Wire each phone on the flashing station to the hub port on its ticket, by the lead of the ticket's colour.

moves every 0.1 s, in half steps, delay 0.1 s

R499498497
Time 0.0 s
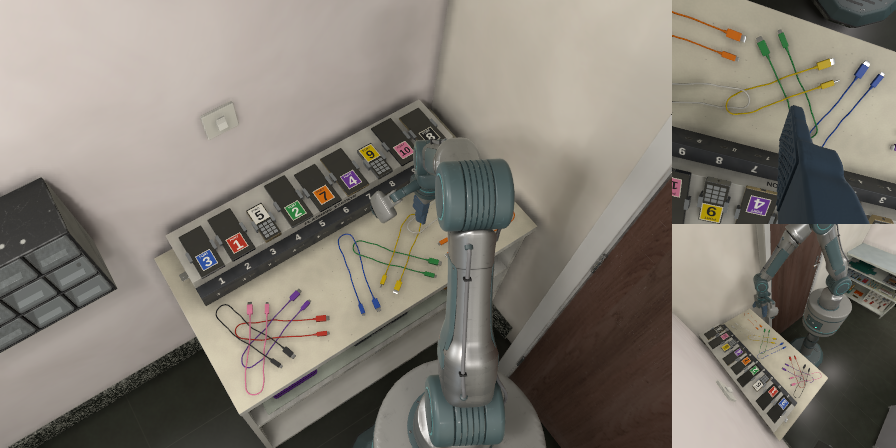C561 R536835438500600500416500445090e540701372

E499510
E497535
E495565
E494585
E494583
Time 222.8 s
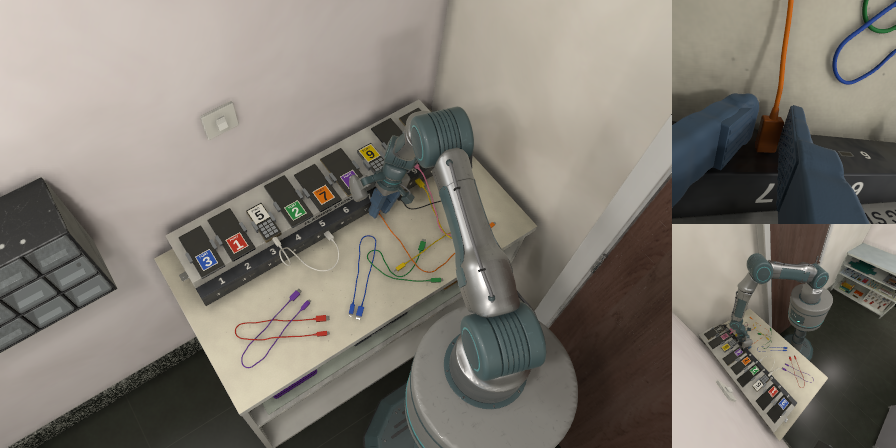C561 R510895475475596485419471449021e539750436

R507428505512520497500
R514410504518532494495
R528406500522542493500
R549424492524552491500
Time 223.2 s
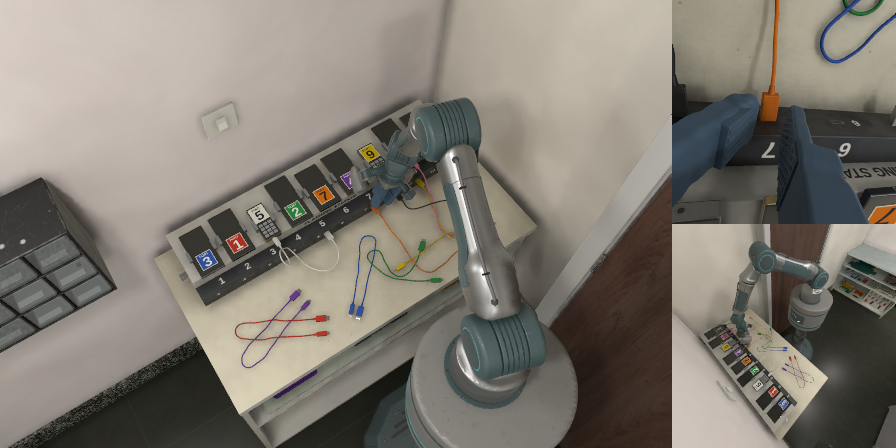C561 R511882476475597497412476459019e540736430

R571454486521558489500
R588482479518562487500
R595496477519564487500
R599500474521564485500
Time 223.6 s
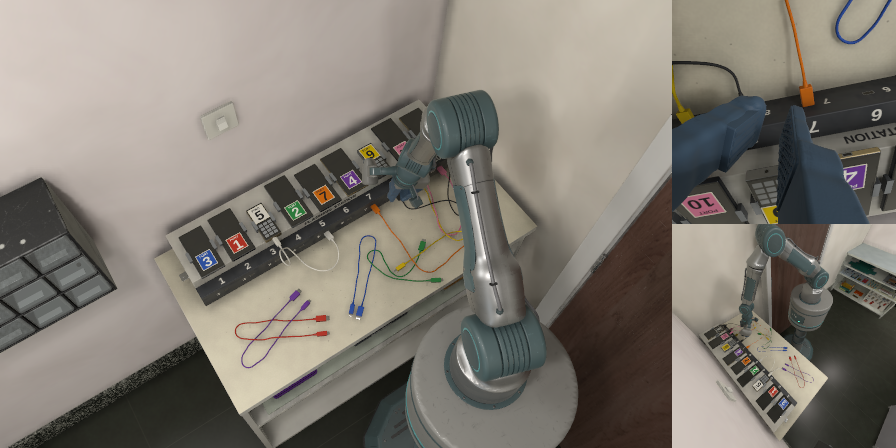C561 R525871474486597520401487495016e544721421

R605500470524562484500
R609502466527560483500
R610500469527560482500
R611500468530558479500
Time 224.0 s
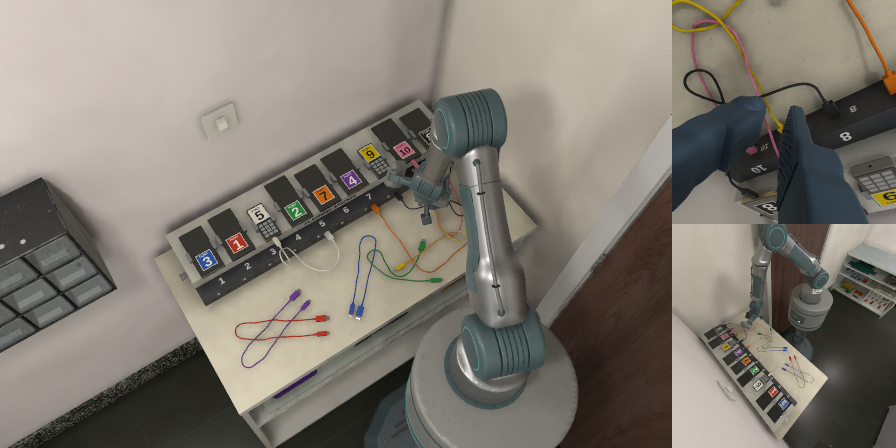C561 R546870470508593537407494537016e546718420

R613498470533556477500
R614500467536554475500
R614500468537552472500
R599514472534544471500
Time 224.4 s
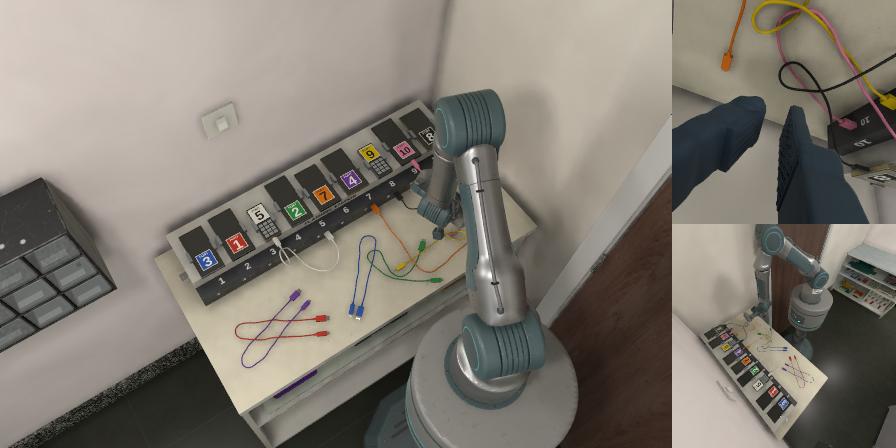C561 R569870464538580547428493569016e546723423

R572538480531534472500
R542552487523522477500
R516548494512510485500
R504530497505504493500
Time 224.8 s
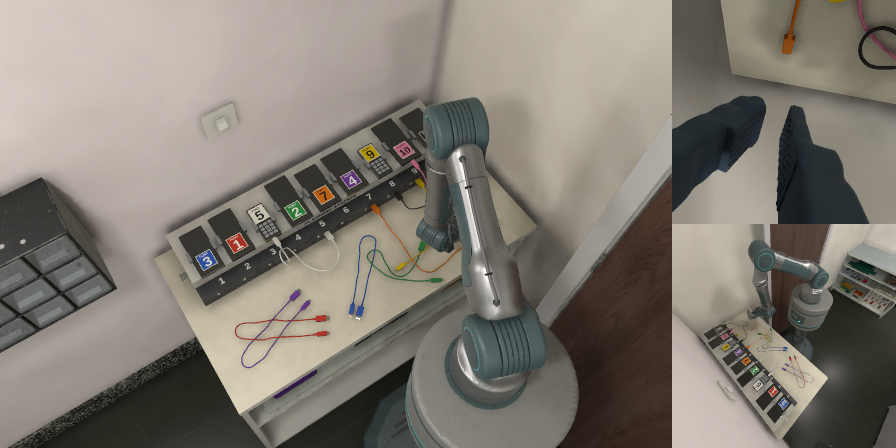C561 R585876460562560550445489583016e543741433

hold
hold
hold
R502506498502498496500
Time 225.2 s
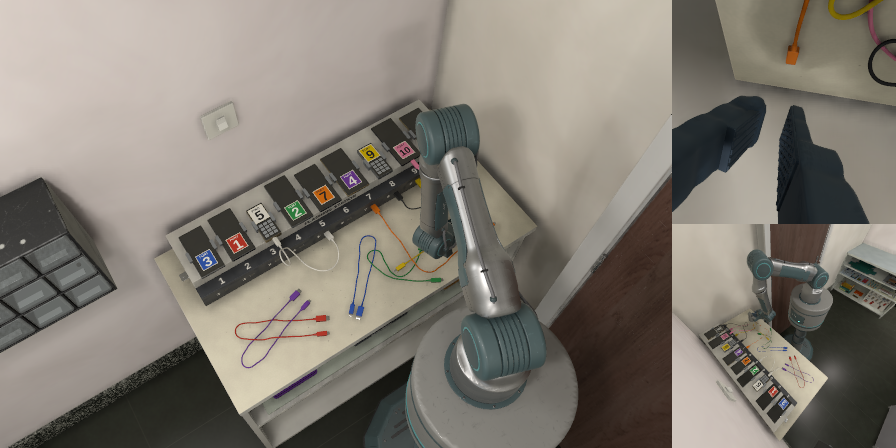C561 R586880459565557550446488584016e541748436

R504516498504494494500
R508526496506492492500
R512528496508490490500
R512526494508492490500
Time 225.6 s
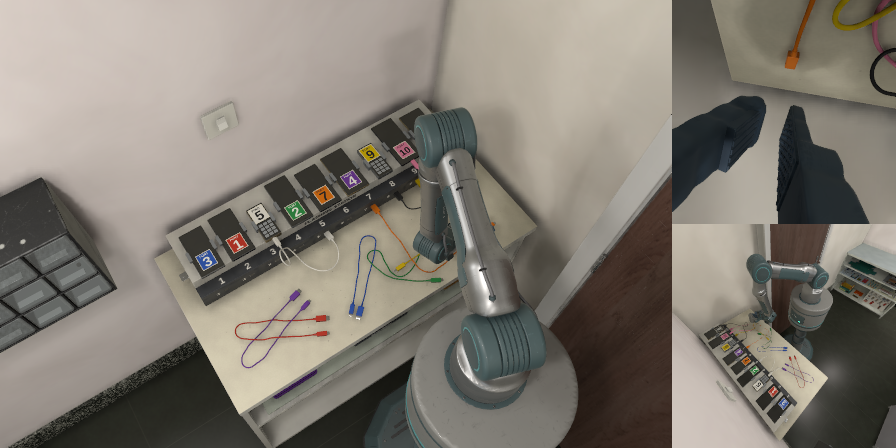C561 R586883460566554553443488582016e541754438

R508518495505494494500
R504508497504496497500
hold
hold
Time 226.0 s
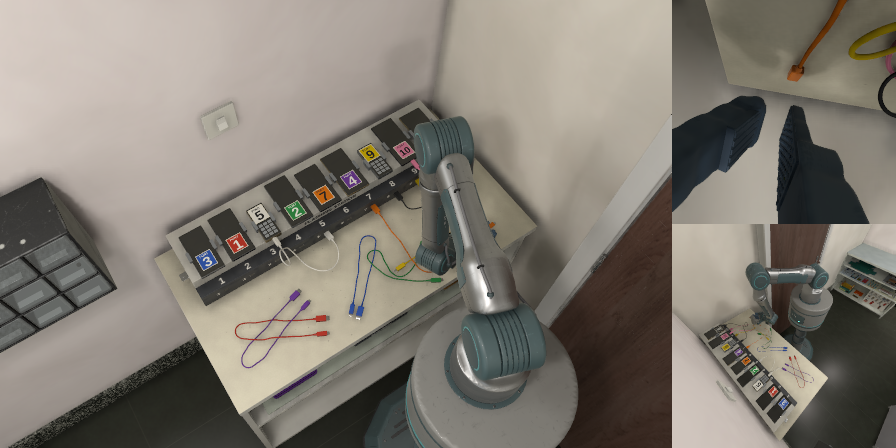C561 R588887459565548558439488578016e542763440

hold
R506502507
R515508519
R524516531
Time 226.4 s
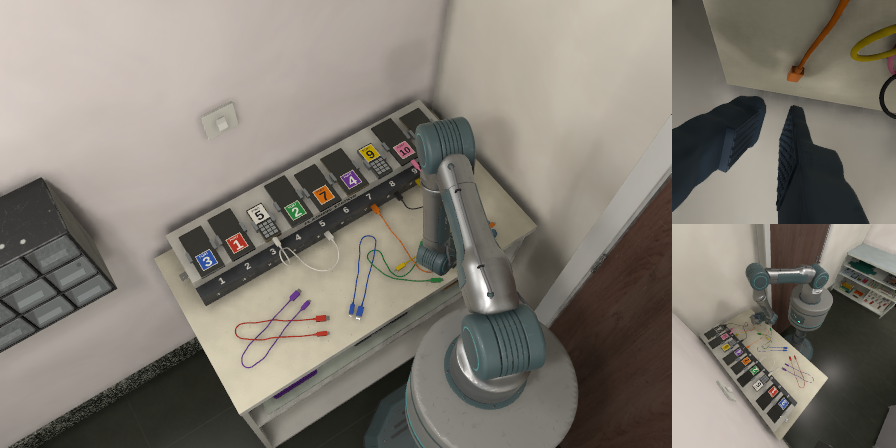C561 R589888460565548559439488578016e542763440

R527522539
R524530533
R516532525
R507528511
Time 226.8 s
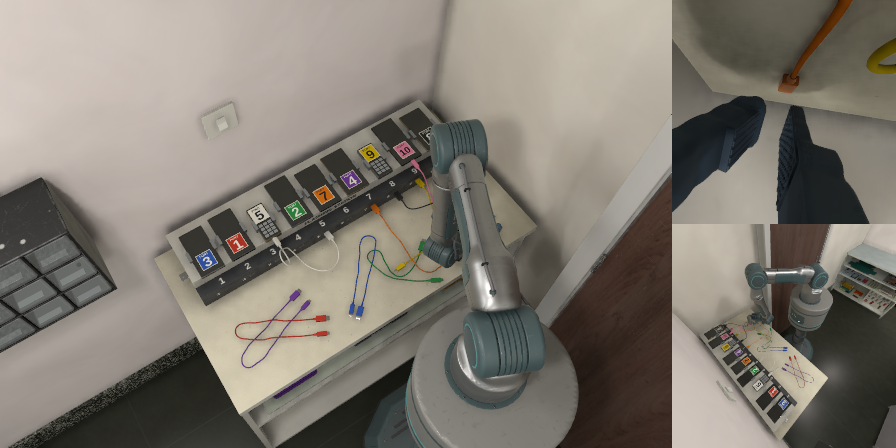C561 R594894468565548558439488578016e550767442

R502522500
R501514496
R501506496
R501502496500500500484
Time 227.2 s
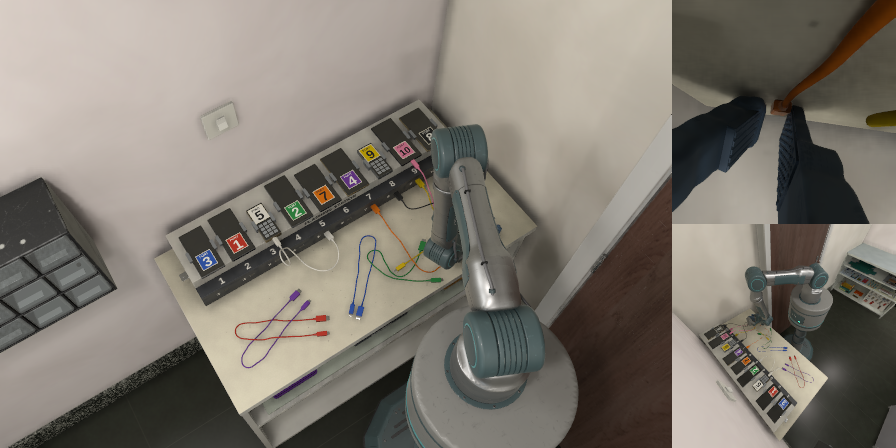C561 R595898469565548559439488578016e551772443

R501504498
hold
R501504498498500501500
hold
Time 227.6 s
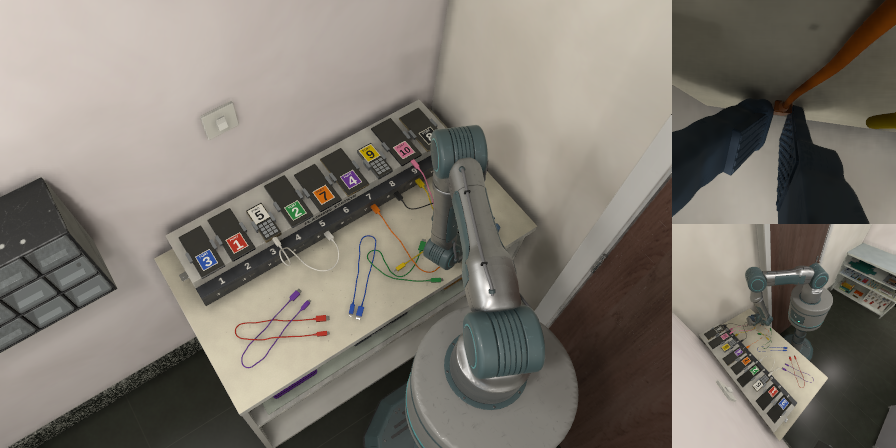C561 R595898469565547559439488578010e551773443

hold
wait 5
R501500496
R501496496
R501486496
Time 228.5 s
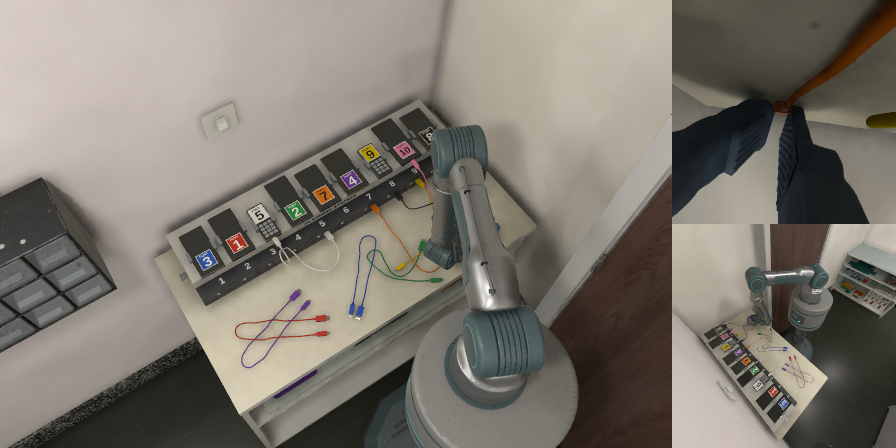C561 R595898469565548559439488578010e551773443

R501474496
R500468498
R500470498
R500480498
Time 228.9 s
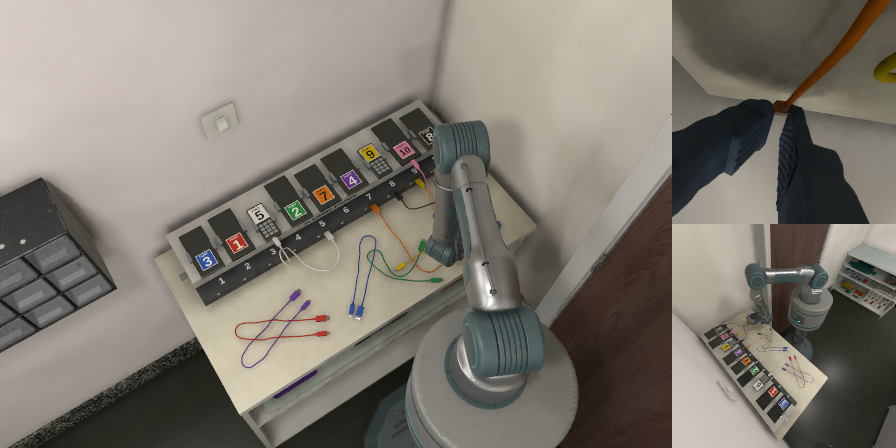C561 R595894469565548559439488578010e551768443

hold
R500496498
hold
R500494498
R500482498
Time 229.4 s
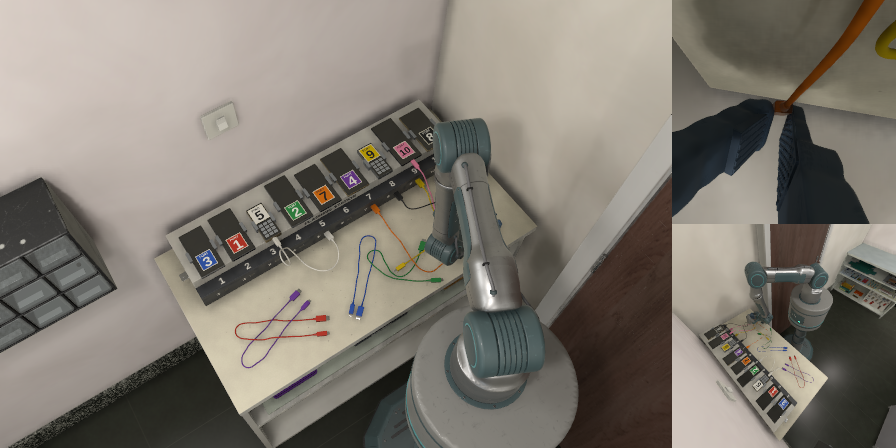C561 R595892469565548558439488578010e551766442

R500464498500498500500
R499440496500496500500
R497418496500492500500
R492398500498490500500
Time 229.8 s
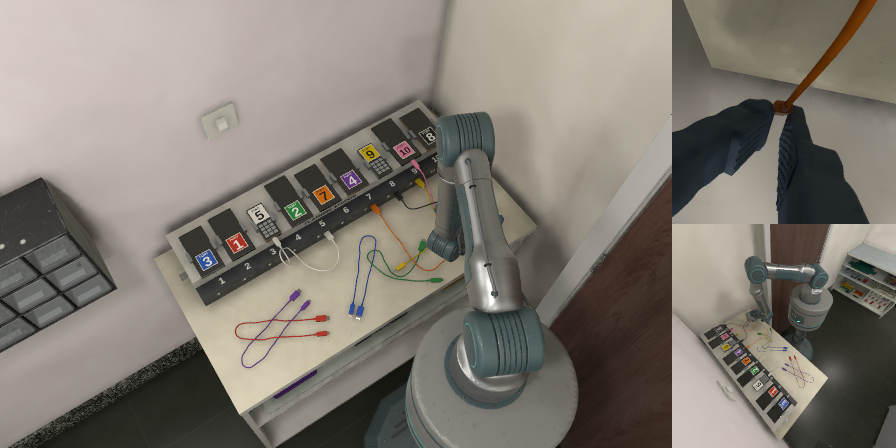C561 R595884469564548560437488577010e552760441

R484390501498490502500
R466392504498488502500
R446398507498484500500
R432404509498482500500
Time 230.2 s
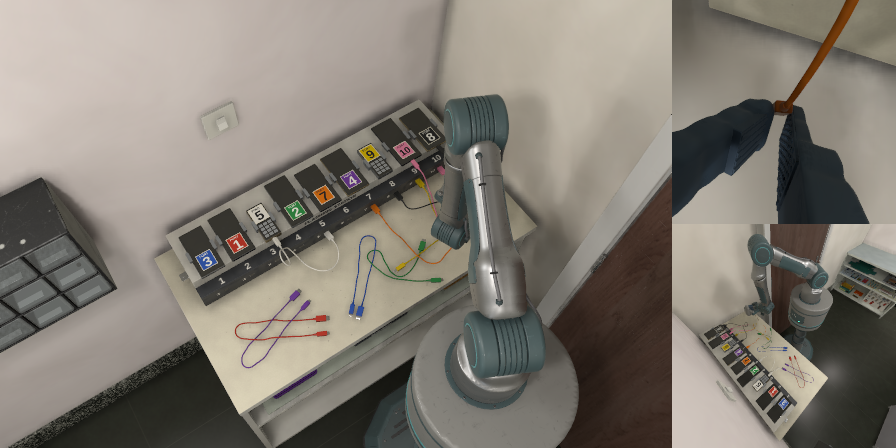C561 R590862470558550564431489571010e553737433

R427408511498482502500
R426410512498480502500
R427410511498480502500
R424410510497480503500
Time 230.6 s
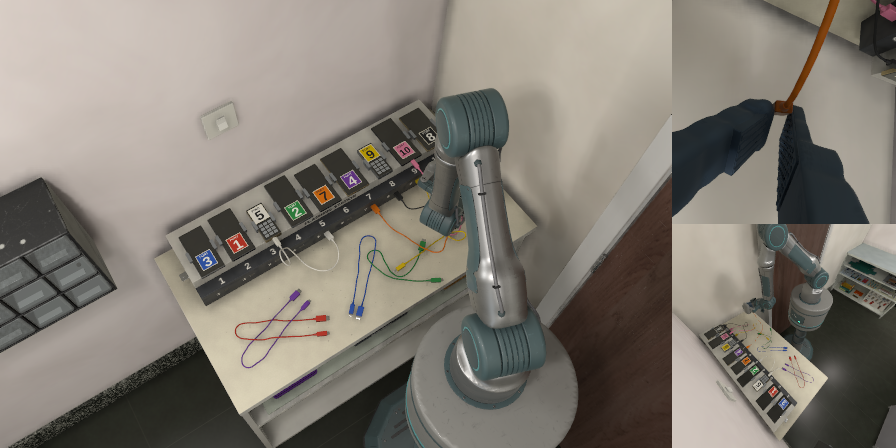C561 R575843472548552570422490561010e546717419

R419414508497480503500
R411424501497480503500
R403436495497480501500
R395452488497480501500
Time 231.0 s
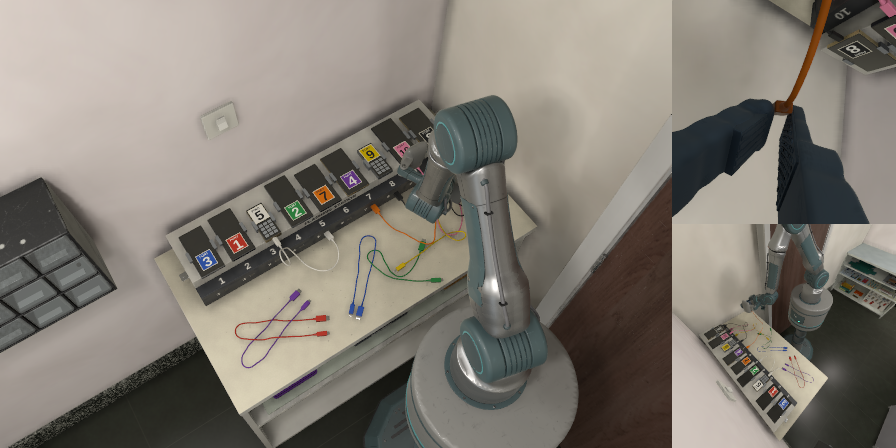C561 R558827474537555575414489550010e543701401

R389468483497478501500
R385484476496478502500
R387492472496480502500
R388496470496480502500
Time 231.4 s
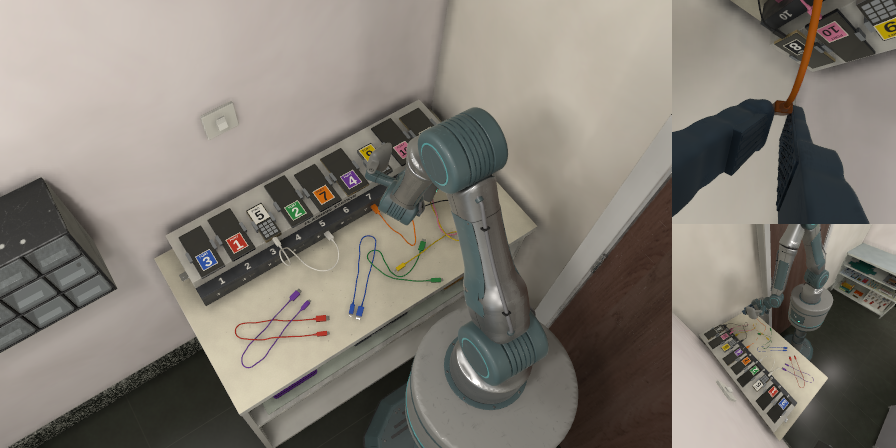C561 R535822470526557578408490538010e537696390

R387496471496480502500
R387498470496480501500
R386502469496480501500
R389514467496480501500
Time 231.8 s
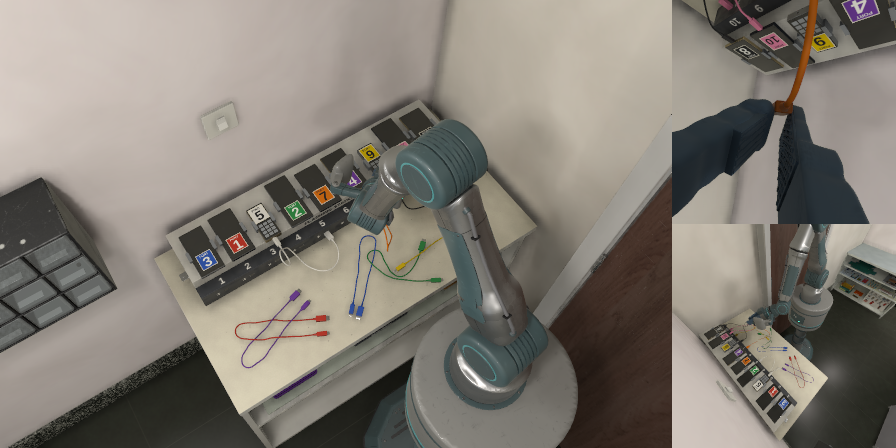C561 R511822464515559579404491525010e529696384

R394526462496480501500
R403542460496478501500
R409554457496478500500
R416566457496480500500
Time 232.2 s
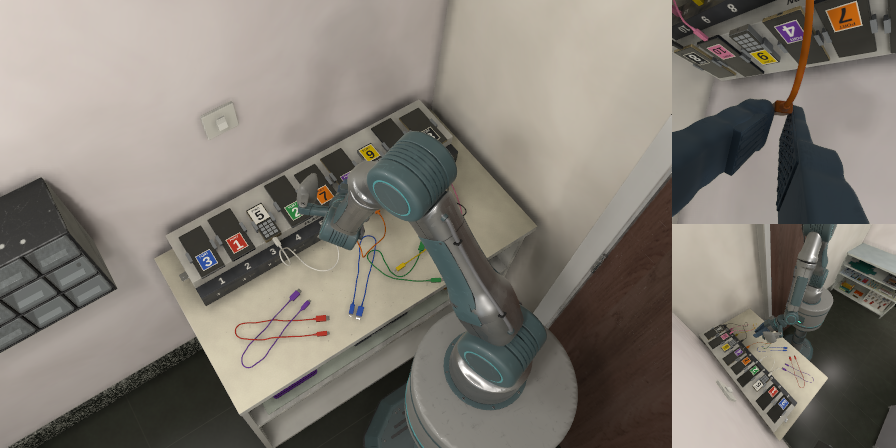C561 R489828456504561579401492511010e518700381

R421572458496480500500
R424576457496478500500
R432578462496476501500
R457584481502468506500
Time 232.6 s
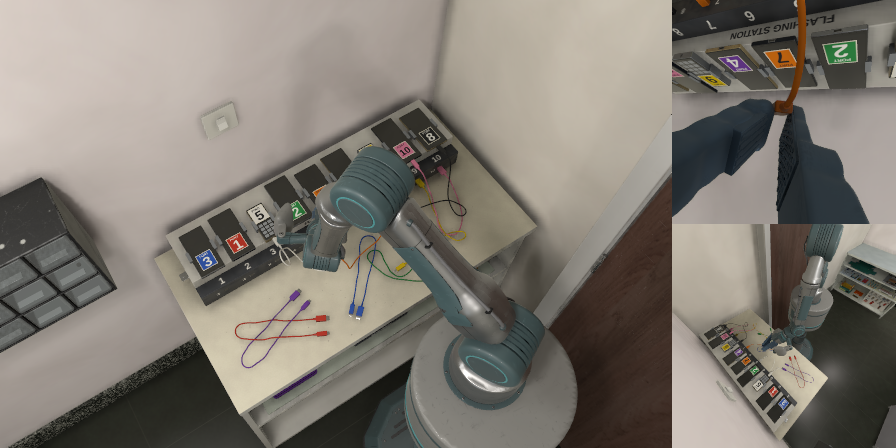C561 R473844448493563577400493497010e503710382

R489588507506458509500
R532574534511454512500
R560556552513456516500
R576544560513458518500
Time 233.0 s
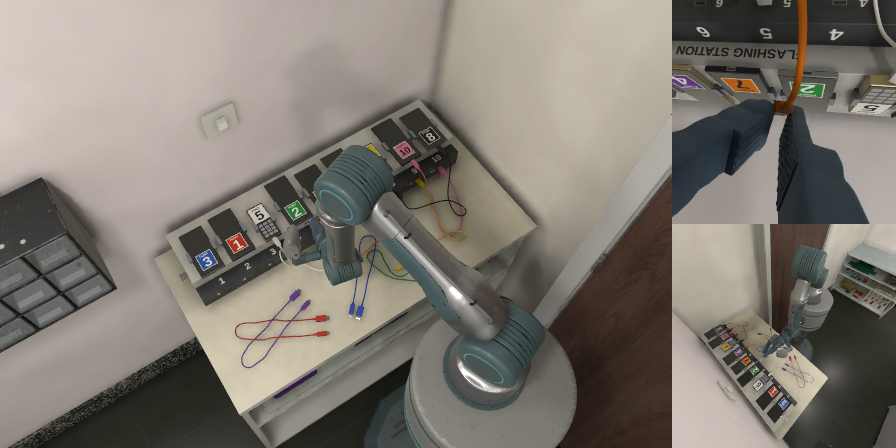C561 R472860450468558575406488469010e497725394

R571540558512462518500
R545538551510470514500
R518534545508478510500
R497522535504488504500
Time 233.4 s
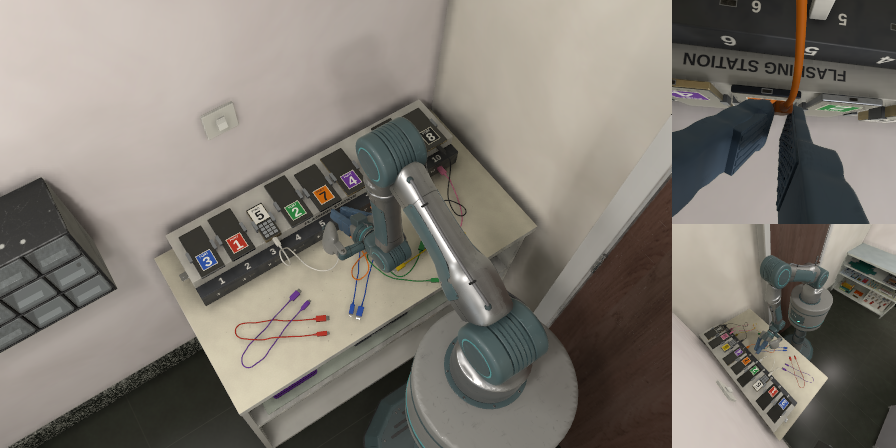C561 R482869462445548568418482446010e513741421

R490508526503494501500
R492498514
R498496504500500500500
hold
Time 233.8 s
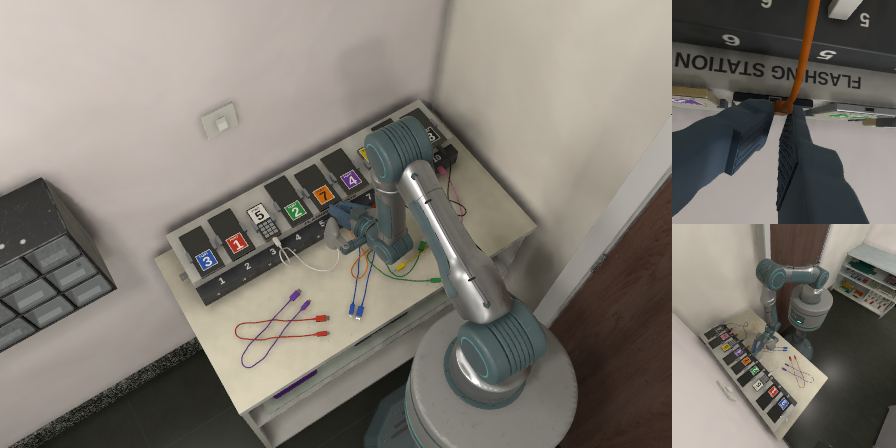C561 R481872466441546567420482442010e517746426

hold
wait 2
R499504498
R497512499503500501500
R497512502
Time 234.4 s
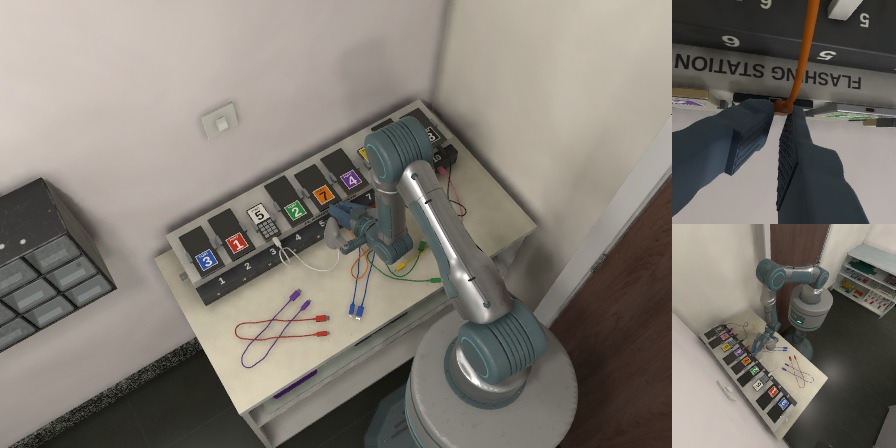C561 R481872467441546567420482443010e517746426

R498508501
R498502501
R498500501
R498498504501500502500
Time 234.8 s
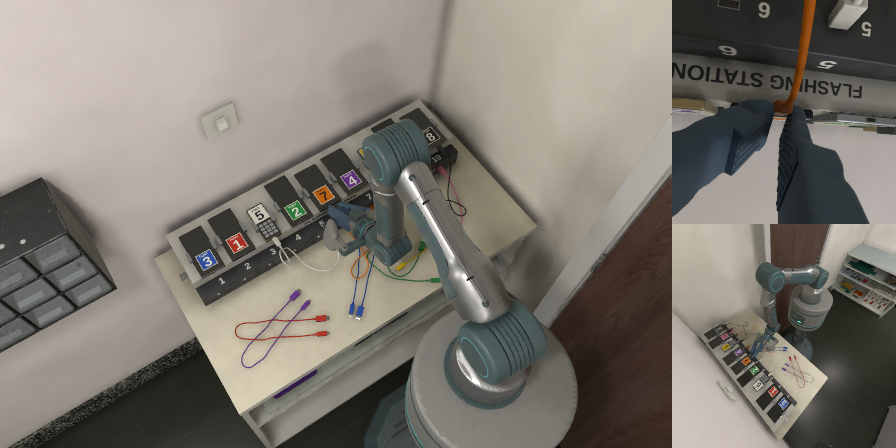C561 R480874467441545567420482443010e516749427

R499498506499500503500
R502498506
R505496507
R501496504
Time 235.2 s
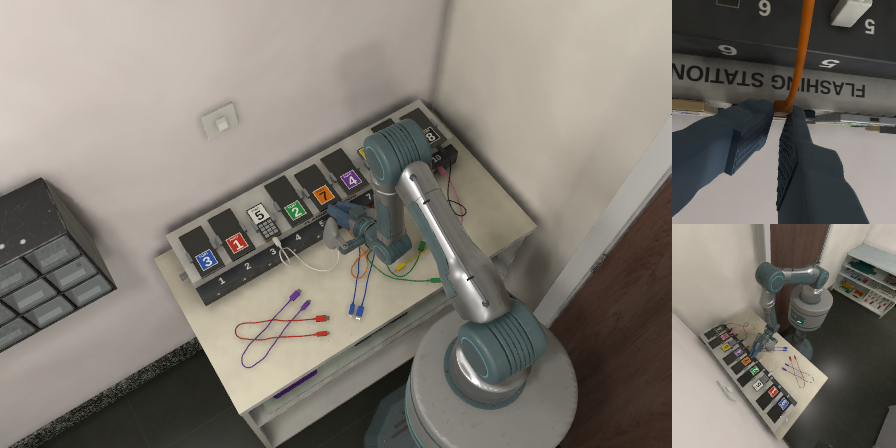C561 R480874468441545567421481442010e517750427

R497496502501502502500
R494496506499502503500
R494496509498500504500
R493496515497500507500
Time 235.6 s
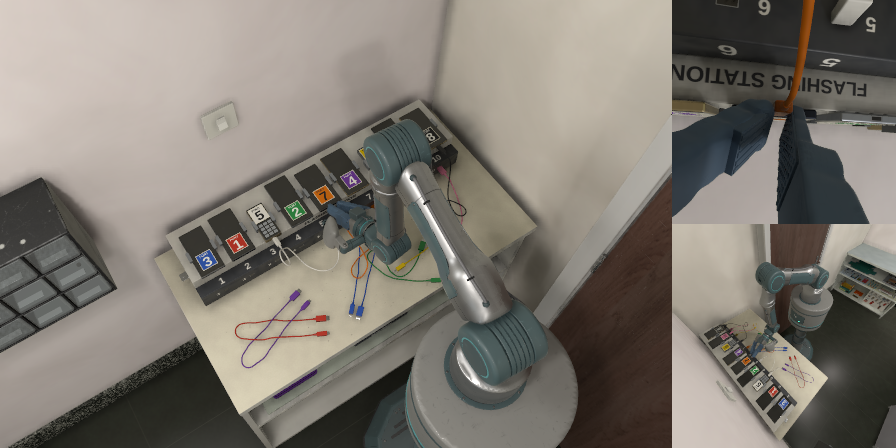C561 R480874468441545567420479443010e517750427

R491496518498500508500
R488496521501500504500
R486496521503500498500
R486494518508500494500
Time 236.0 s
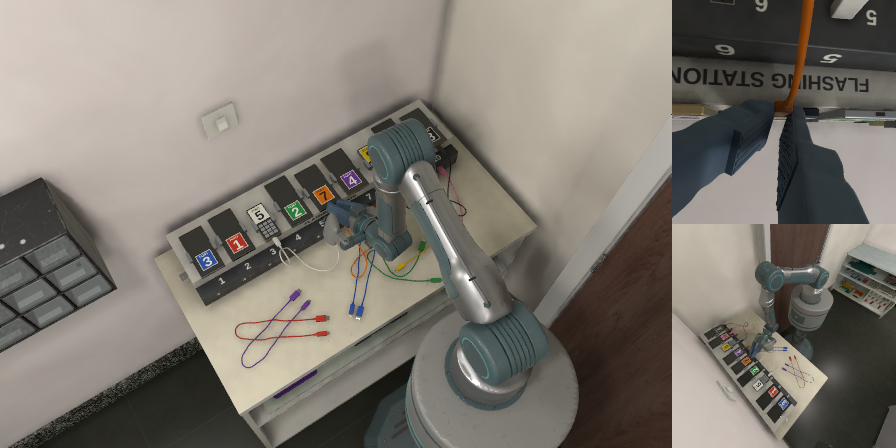C561 R479874469439545565421476444010e518750428

R485494517510500493500
R487496517510500496500
R489498518
R494498510
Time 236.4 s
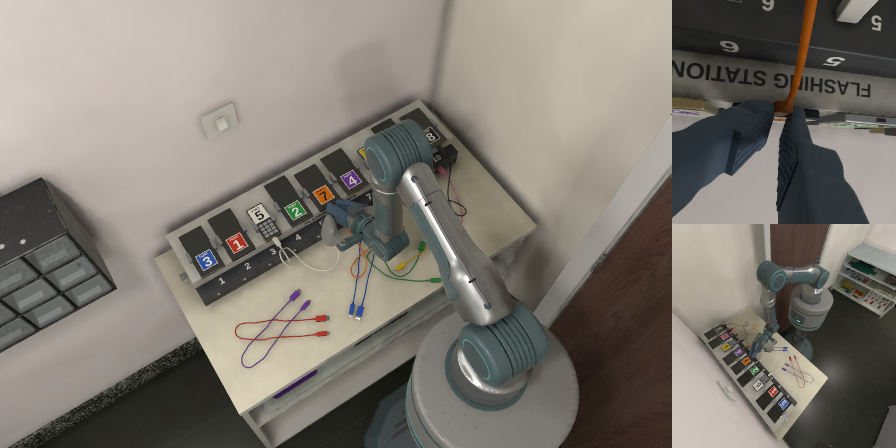C561 R479874470442547567420482443009e517749426

R498496501
R501496497
R502498496
R502498496
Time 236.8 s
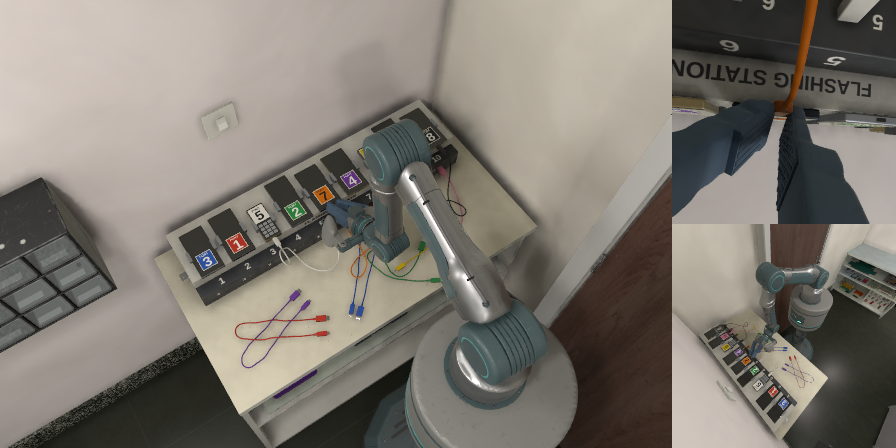C561 R479874469442545568420482443010e517749427

hold
hold
R502498496500500500510
R501498494500500500507
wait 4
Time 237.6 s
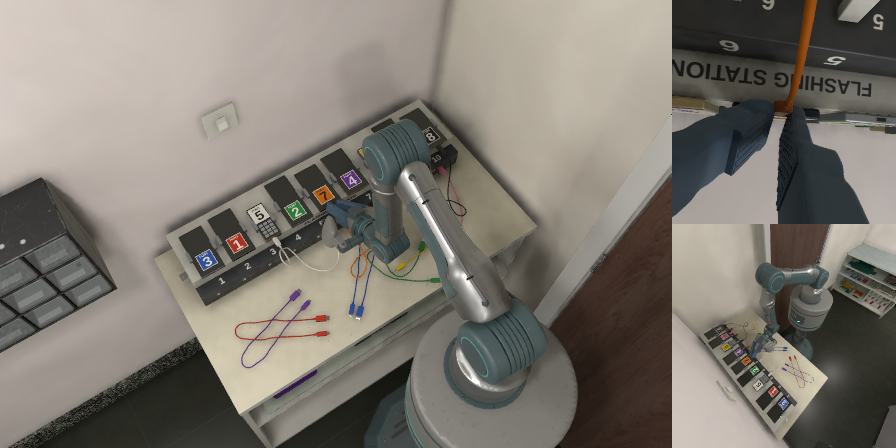C561 R479874469442544568420482443010e516750427

hold
hold
R500496500
hold
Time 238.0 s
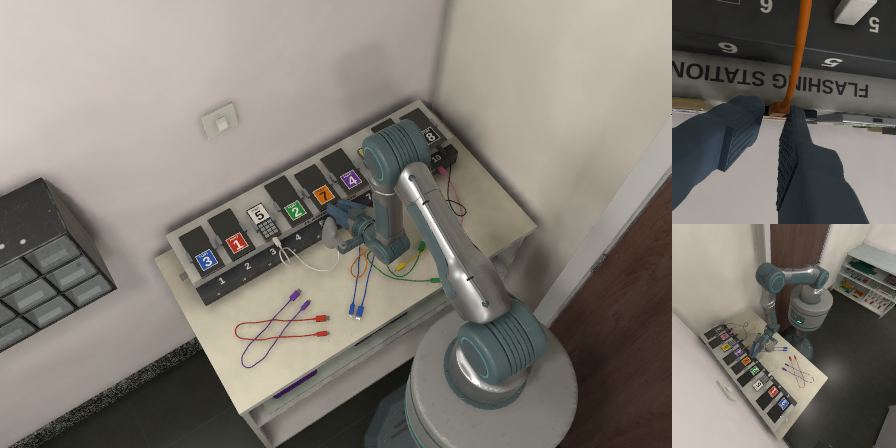C561 R479874469442545568420482443017e516750427

R502490496500496500500
R510480490500492500500
R525470483499482498500
R542462473498468497500
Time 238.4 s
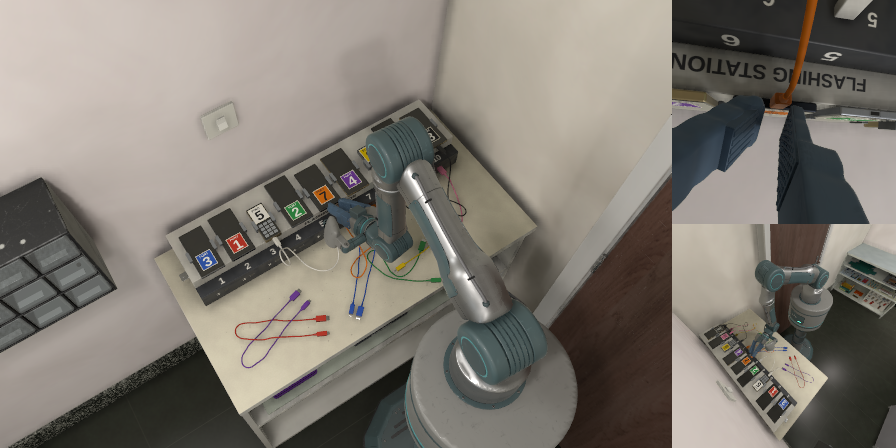C561 R480872468439545565422482440017e518748427

R558468464497454495500
R568482456497442493500
R575496453496436491500
R576502452497434490500
